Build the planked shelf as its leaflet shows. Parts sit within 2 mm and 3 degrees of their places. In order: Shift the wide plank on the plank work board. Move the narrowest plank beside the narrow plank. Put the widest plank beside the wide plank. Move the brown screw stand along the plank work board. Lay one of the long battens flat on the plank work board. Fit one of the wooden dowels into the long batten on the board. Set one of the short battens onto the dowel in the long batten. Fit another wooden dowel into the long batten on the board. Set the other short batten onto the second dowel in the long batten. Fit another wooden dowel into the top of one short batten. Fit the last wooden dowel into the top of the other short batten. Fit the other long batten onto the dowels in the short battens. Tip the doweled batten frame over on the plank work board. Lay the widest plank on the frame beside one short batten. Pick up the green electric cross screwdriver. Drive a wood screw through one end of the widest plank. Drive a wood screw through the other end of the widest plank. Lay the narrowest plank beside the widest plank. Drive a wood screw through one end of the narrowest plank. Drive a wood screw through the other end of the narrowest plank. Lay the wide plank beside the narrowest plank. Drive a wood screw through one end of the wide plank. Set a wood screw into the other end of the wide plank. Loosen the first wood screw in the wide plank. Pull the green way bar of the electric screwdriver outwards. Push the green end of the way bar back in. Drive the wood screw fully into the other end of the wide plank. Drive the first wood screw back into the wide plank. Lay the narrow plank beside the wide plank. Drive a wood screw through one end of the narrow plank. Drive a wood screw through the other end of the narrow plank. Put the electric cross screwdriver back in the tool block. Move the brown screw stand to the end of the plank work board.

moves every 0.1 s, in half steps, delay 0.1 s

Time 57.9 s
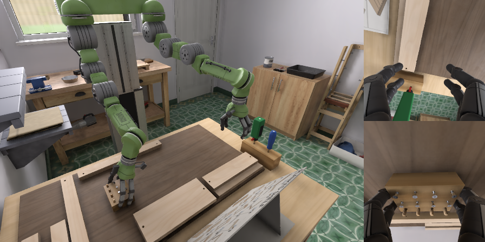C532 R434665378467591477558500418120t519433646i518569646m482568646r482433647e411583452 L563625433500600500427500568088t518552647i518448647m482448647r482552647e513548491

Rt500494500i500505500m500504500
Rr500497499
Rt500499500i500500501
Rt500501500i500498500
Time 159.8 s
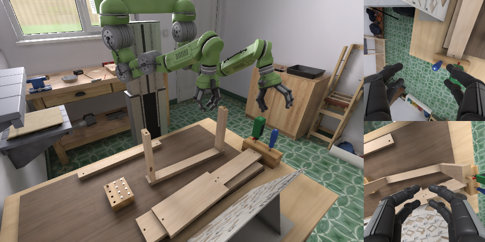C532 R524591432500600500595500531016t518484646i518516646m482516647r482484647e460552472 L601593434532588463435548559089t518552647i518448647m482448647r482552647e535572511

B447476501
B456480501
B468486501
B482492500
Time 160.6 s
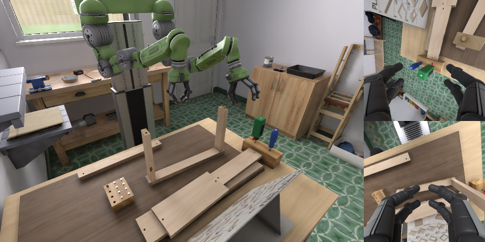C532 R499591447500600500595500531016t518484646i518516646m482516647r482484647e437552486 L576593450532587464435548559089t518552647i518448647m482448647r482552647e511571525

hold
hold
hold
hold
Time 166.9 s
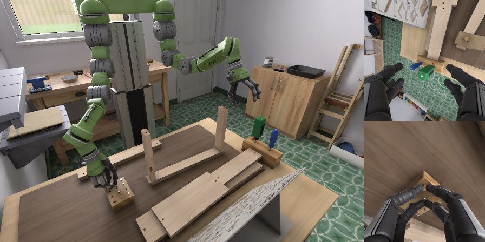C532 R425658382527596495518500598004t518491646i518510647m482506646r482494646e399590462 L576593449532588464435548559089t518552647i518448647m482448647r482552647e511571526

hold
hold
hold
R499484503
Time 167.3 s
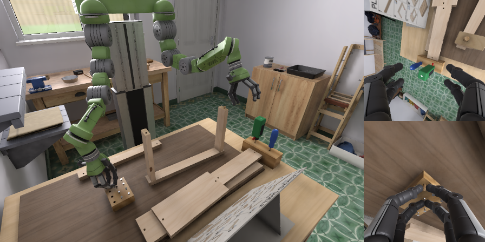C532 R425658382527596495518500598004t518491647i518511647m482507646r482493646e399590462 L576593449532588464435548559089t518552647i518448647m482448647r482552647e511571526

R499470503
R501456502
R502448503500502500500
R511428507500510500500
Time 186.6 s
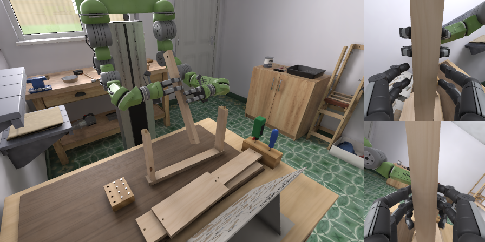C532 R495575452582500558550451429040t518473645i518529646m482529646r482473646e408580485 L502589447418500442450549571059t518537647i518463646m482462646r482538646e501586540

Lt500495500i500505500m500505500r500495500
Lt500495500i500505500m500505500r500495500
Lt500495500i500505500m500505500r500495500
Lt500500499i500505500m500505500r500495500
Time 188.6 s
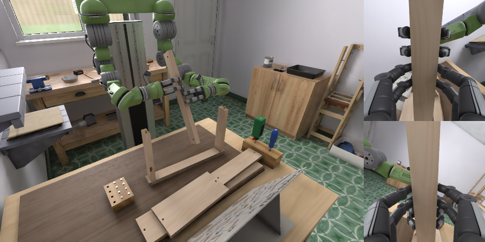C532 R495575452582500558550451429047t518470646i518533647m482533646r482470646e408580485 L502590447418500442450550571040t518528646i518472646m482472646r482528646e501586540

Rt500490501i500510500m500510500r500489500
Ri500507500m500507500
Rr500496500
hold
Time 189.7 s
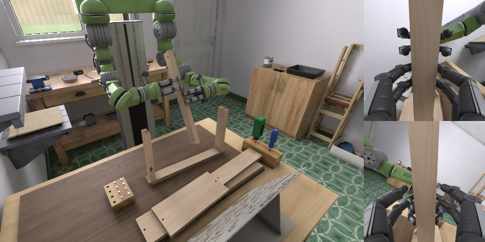C532 R492575450582500558550451429065t518460647i518541647m482541646r482459646e407580484 L502590447418500442450549571040t518528646i518472646m482472646r482528646e501586540

R442496462
R453498469
R470500480
hold
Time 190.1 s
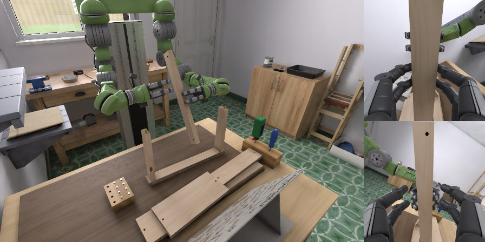C532 R481575443582500557550451429066t518460647i518541647m482541646r482459646e405579480 L502590447418500442450549571040t518528646i518472646m482472646r482528646e501586540

R497498502
hold
hold
hold
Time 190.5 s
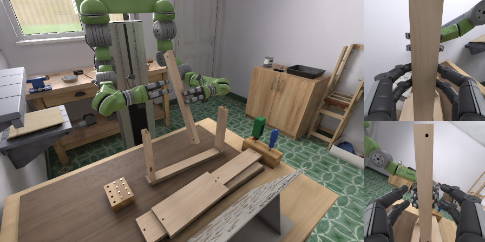C532 R481575442582500558550451429066t518460647i518541647m482541646r482459646e405578479 L502590447418500442450549571040t518528646i518472646m482472646r482528646e501586540

L516494488507500489500
L539488471517502477500t500458478i500557461
L561474454529502465500
L570466444538502458500
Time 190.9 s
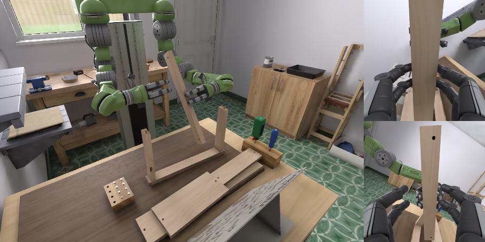C532 R481575442582500558550451429066t518460647i518541647m482541646r482459646e405578479 L507589443418513444456549575040t518528646i518472646m482472646r482528646e504583537

L569456443546498451500
L561454445548496447500
L546456451548492447500
L530462455548488447500
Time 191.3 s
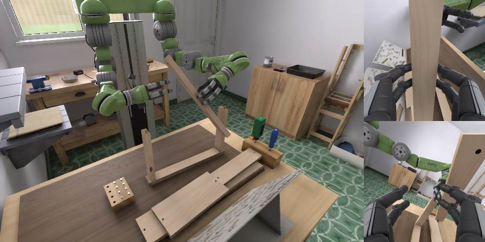C532 R481575442582500558550451429066t518460647i518541647m482541646r482459646e405578479 L521582431430555454470535589040t518528646i518472646m482472646r482528646e515563521

L513472463547484445500
L497482467545480446500
L480496472544478447500
L462508478545474449500
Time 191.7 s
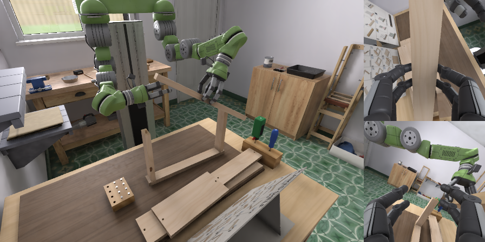C532 R481575442582500558550451429066t518460647i518541647m482541646r482459646e404578480 L524579424460587472469516594040t518528646i518472646m482472646r482528646e512544508

L442522487541472451500
L428534495539474455500
L427542505530478467500
Re502498496 L439544510516484479500e448526486
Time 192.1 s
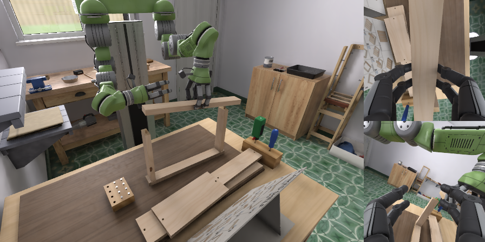C532 R481575442582500558550451429066t518460647i518541647m482541646r482459646e405578480 L514585421494600495455501589040t518528646i518472646m482472646r482528646e498538498

Re502496496 L465544511507490492500e473536497
L489538509
L501520506500500500500
hold
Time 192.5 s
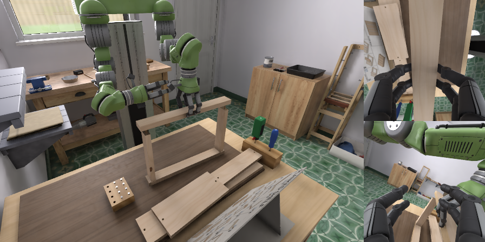C532 R480575442582500558550451429066t518460647i518541647m482541646r482459646e405578480 L508593422500600500449500586040t518528646i518472646m482472646r482528646e491544497

hold
hold
hold
hold
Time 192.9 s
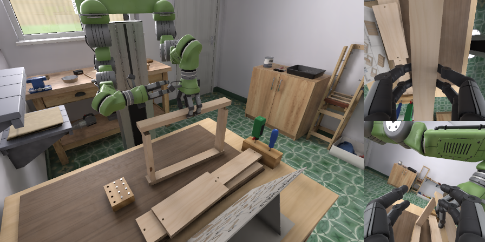C532 R481575442582500558550451429066t518460647i518541647m482541646r482459646e405578480 L508593422500600500450500587040t518528646i518472646m482472646r482528646e491544497

L501498506
hold
hold
hold
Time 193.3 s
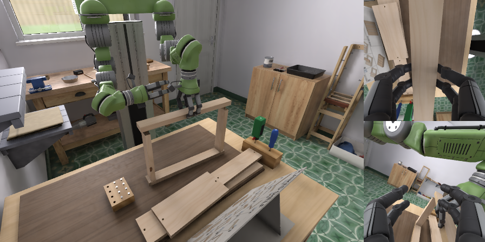C532 R481575442582500558550451429066t518460647i518541647m482541646r482459646e405578480 L508594422500600500450500587040t518528646i518472646m482472646r482528646e491545497

hold
L499500507
L500506509
L502508508498500501500
L503508505
L500508504
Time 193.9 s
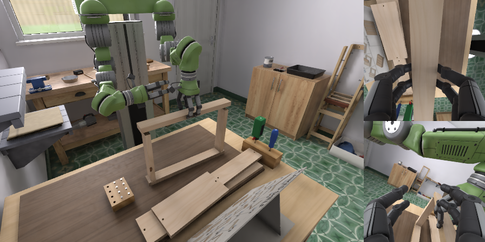C532 R480575442582500558550451429066t518460647i518541647m482541646r482459646e404578480 L508595423500600500450500587040t518528646i518472646m482472646r482528646e491546498

L500508504
L500510504
L500512504
L500512504
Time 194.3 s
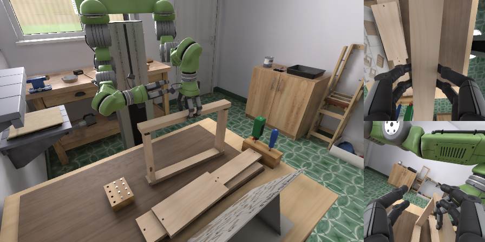C532 R480575442582500558550451429066t518460647i518541647m482541646r482459646e405578479 L508596423500600499450501587040t518528646i518472646m482472646r482528646e491547498

L500512504
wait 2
L500506504t500467486i500547474m500547475r500454476
L499500505500500500500t500488497i500518495m500518495r500482495
L500498504t500501500i500500501m500500501r500500501
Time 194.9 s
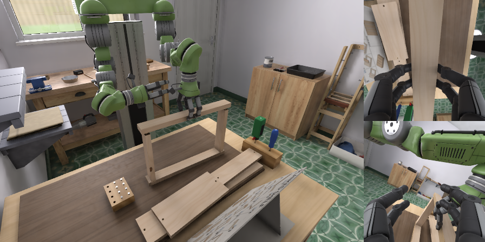C532 R480575442582500558550451429066t518460647i518541647m482541646r482459646e405578479 L508596423500600499450501587040t518528646i518472646m482472646r482528646e491547498

L500498504t500501500i500499500m500499500r500501500
L500488504t500501500i500499500m500499500r500501500
L499476505t500501500i500499500m500499500r500501500
L500460504t500505500i500495500m500495500r500505500
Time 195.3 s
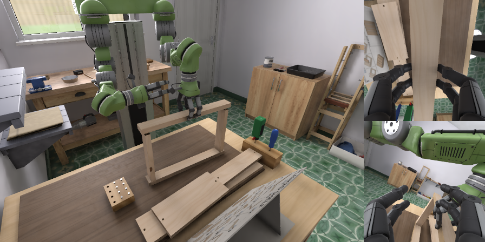C532 R481575442582500558550451429066t518460647i518541647m482541646r482459646e405578479 L508596423500600499450501587046t518531646i518469647m482469647r482531646e491547498

L499456505t500509500i500492500m500491500r500508500
L500468504t500506500m500493500r500506500
Li500497500m500497500
Li500499500
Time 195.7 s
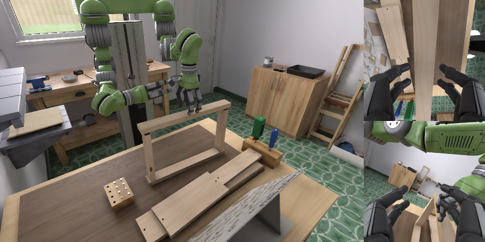C532 R480575442582500558550451429066t518460647i518541647m482541646r482459646e405578479 L508588423500600499450501587060t518538646i518462647m482462647r482537646e491542498

hold
hold
hold
R492502486495502512500t500505500i500495500m500495500r500505500 L519496512t500495501i500505500m500505500r500495500
R486504467492502523500 L540494521
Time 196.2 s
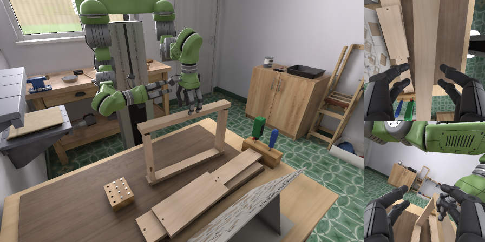C532 R480575442582500558550451429065t518460647i518541647m482541646r482459646e405578479 L508588423500600499450501587060t518538646i518462647m482462647r482538646e491542498

R480504449487506537500t500505500i500495500m500495500r500505500 L567492533t500495500i500505500m500505500r500495500
R478504441485510550500t500505500i500495500m500495500r500505500 L585490539t500495500i500505500m500505500r500495500e541504516
R477502435480514558500t500505500i500495500m500495500r500505500 L597486548t500495500i500505500m500505500r500495500e548506519
R479502434479516560500t500505500i500495500m500495500r500505500 L599484556t500495500i500505500m500505500r500495500
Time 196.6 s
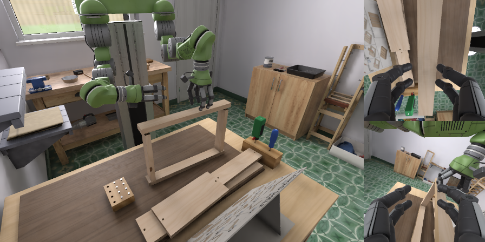C532 R476577430580528552560461430052t518467647i518535647m482535646r482466646e405572473 L522587429500600499450501587047t518531647i518468647m482468647r482532647e497542501

R482504436481518559500t500505500i500495500m500495500r500505500 L594484564t500495500i500505500m500505500r500495500
R486506439482520561500t500505500i500495500m500495500r500505500 L589484567502500499500t500495500i500506500m500506500r500495500
R489506440482522561500t500506500i500495500m500495500r500505500 L579490561t500495500i500506500m500506500r500495500
R491504440479522560500t500506500i500495500m500495500r500505500 L567502549503498501500t500495500i500505500m500506500r500495500
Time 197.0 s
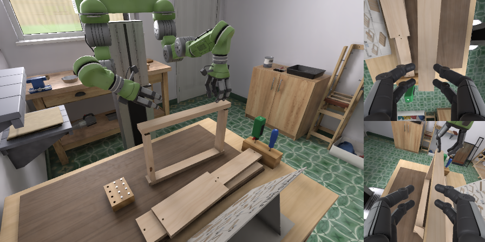C532 R472580416566565537564478426040t518473647i518529647m482529647r482471647e408561465 L542584441500600499450501587034t518525647i518474647m482474647r482526647e506542507

R492504445479520560500t500506500i500495500m500495500r500505500 L544518533t500495500i500506500m500506500r500495500
R493506451479518560500t500506500i500495500m500495500r500505500 L522528518t500495500i500506500m500506500r500495500
R494506457476518560500t500506500i500495500m500495500r500505500 L504522507t500495500i500506500m500506500r500495500e503522498
R495506466475518558500t500506500i500495500m500495500r500505500e558468492 Lt500495500i500506500m500506500r500495500e503516494
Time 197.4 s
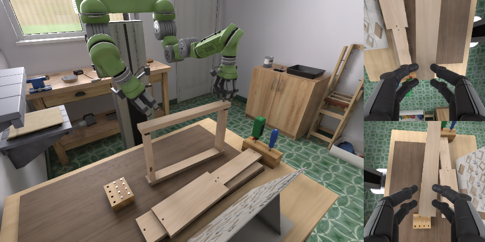C532 R470582404536591520559494420026t518481647i518523647m482523646r482477647e416551459 L550588446499600500449500586021t518518647i518481647m482481647r482520647e510544510

R494508478477516552500t500506500i500495500m500495500r500505500e551476501 Lt500495500i500506500m500506500r500495500
R496510489479512544500t500505500i500495500m500495500r500505500 L498496504t500495500i500506500m500506500r500495500
R496520498483508530500t500505500i500495500m500495500r500505500 Lt500495500i500506500m500506500r500495500
R498524501488504516500t500505500i500495500m500495500r500505500e519518505 Lt500495500i500506500m500506500r500495500
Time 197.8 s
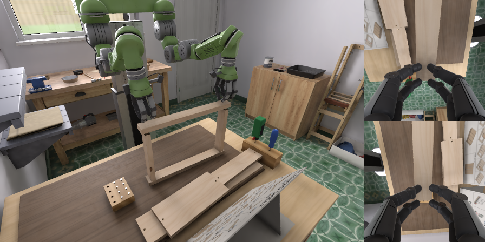C532 R468585398504600503551501414013t518488647i518517647m482517647r482483647e425546459 L550588446500600500449500586008t518512647i518488647m482488647r482514647e510546510

R499520503t500505500i500495500m500495500r500505500e510512501 Lt500495500i500506500m500506500r500495500
Rt500505500i500495500m500495500r500505500e506504499 Lt500495500i500505500m500505500r500495500
R499500503500500500500i500495500m500495500r500505500 Lt500496500r500495500
Ri500495500m500495500r500505500 Li500503499r500495500
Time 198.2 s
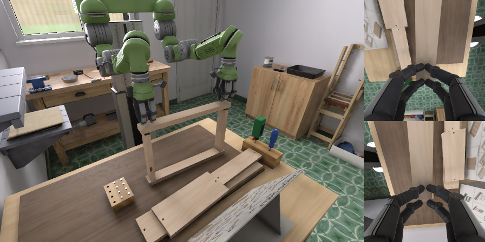C532 R467588398500600500550500414001t518494647i518511647m482511647r482489647e427549460 L550588446500600500449500586000t518507647i518493648m482494647r482509647e511546510

Ri500495500m500495500r500505500 Lt500495498i500508497m500507497r500494498
Ri500494500m500495500r500505500 Lt500496498i500507497m500506497r500496498
Rt500512494i500484492m500485493r500515493 Lm500505497
Rt500517491i500476486m500477487r500523487 Lt500496498m500505498r500496498
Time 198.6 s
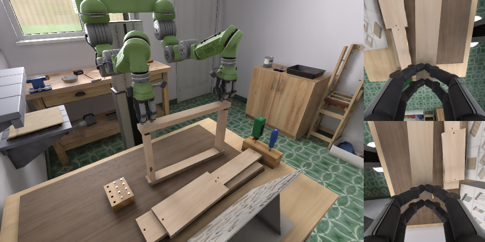C532 R468588398500600500550500414000t518495647i518507648m482507647r482493647e427548460 L550588446500600500449500586000t518506647i518494648m482495647r482508647e511546510

R498498504t500509495i500488493m500489494r500511494 Lt500495498i500507497m500506498r500494498
Rt500503498i500496498m500497498r500503498 L497498502
Lt500496498m500506497r500495498
Rm500497498r500503498 Li500506497m500505497
Rt500503498
Ri500496498
R498504504 L499504503
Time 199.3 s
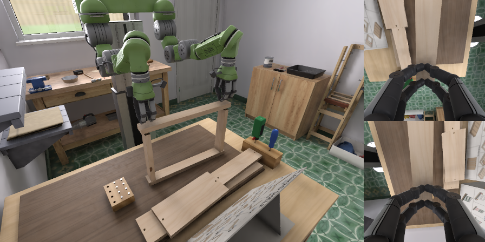C532 R467588398500600500550500414000t518495646i518507647m482507646r482494646e427548460 L549588446500600500449500586000t518506647i518494647m482495647r482507647e510546510

R499512505 L499514503
R499522505 L499522503t500497498
R498524504 L498524504
R498524504t500503499 L498524504501502497500
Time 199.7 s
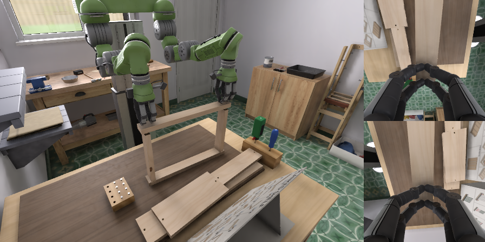C532 R468590398500600500550500414000t518495646i518508646m482507646r482494646e427550461 L550591446500600500449500586000t518506647i518494647m482495647r482507647e510548510

R498528504 L498530504r500496498
R498534504t500517490i500475486m500476486r500524486 L498538504t500489494i500515492m500515492r500486492
R498540501t501531478i500457466m500458466r500541466e501518502 L499544503t500474483i500536474m500536474r500465475
R500546500t501537469i500450451m500451452r500548452e501518502 L499550503504500502500t500463471i500549453m500548453r500452455
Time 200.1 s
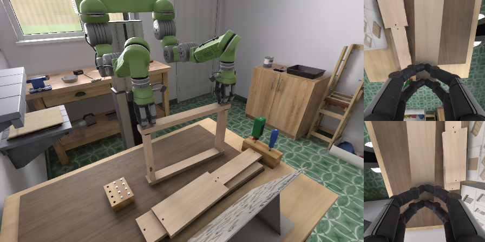C532 R467593399501600499550499414000t518496645i518507645m482506645r482495645e427553461 L549593446501600499450502587000t518505646i518494646m482495646r482507646e510550510

R500552500i500451452m500452453e498520504 L499556503t500462469i500550450m500549450r500451452
R500552500i500451453m500453454r500547454e498524504 L499556503
L500556500i500551451
R501552497t500536472i500450454m500452455r500548455 L502556499t500463471m500549452r500451454
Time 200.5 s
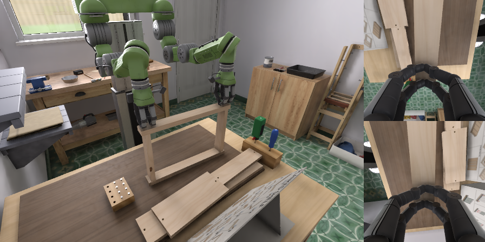C532 R467594399502600498550497414000t518498643i518507644m482504644r482496644e427553461 L549594447501600497450503586000t518503644i518495645m482497644r482505644e511552510

hold
hold
hold
R501530497 L500536500
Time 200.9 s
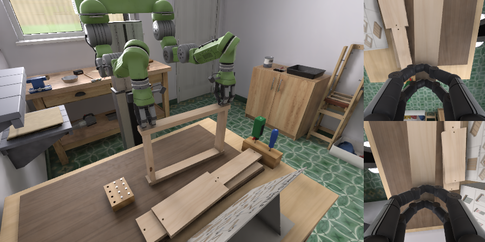C532 R467594399502600497550496414000t518498644i518507644m482504644r482496644e427554461 L549594446502600497450503586000t518503644i518495645m482497644r482505644e511552510

R501508497 L500512500506500503500
R500476500501500502500t500536471 L501480502502500499500
R495448507492500498500r500548454 L496452509494500494500
R483448530480500489500i500449453m500452454 L483450530481500488500m500549451r500451453
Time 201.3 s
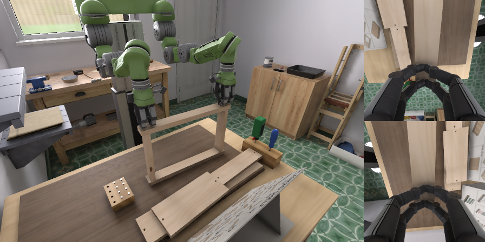C532 R467593399501600499550499414000t518498644i518507645m482504644r482496644e426552462 L550594446501600499450501586000t518503644i518495645m482497645r482505644e510551511

R469472555471500482500i500449452 L467470556471500482500
R461494566468500479500 L462492567468500479500
R463498560467500478500 L464498562467500478500
R466508549467500478500 L469508550466500480500
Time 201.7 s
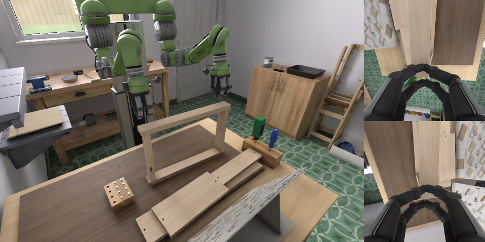C532 R463586405512597481549478416000t518499644i518507645m482504644r482496644e418560475 L546587453512598481451522584000t518503644i518494645m482497645r482505645e502561524

R471510537471500482500 L472510539471500482500
R475508533479500487500t500532474i500452457m500455459r500545459 L478506533478500485500t500466474i500549456m500546457r500454459
R482502524488500491500t500527480i500457467m500461468r500539468 L483502523486500492500t500471480i500543465m500541466r500460468
Rt500522485i500464475m500468476r500532476e499544503 Lt500477485i500537474m500534475r500467476e494522513
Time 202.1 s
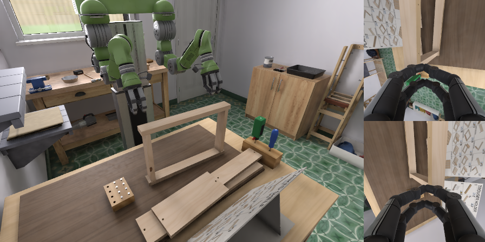C532 R457587414525589462544454423000t518499644i518507645m482504644r482496644e407574492 L540587462524589461456546577000t518503644i518494645m482497645r482505645e492577540

Rt500516490i500472483m500475484r500524484e508532486 L497500506t500483489i500529481m500526482r500474483
Rt500509494i500481490m500484491r500516491e512526484 Lt500489493i500520489m500517489r500483490
Rt500503497i500491496m500494496r500506496e509522488 Lt500496497i500510495m500508495r500493496
Rt500498500i500499500m500502500r500499500 Lt500501500i500502500m500500499r500501500
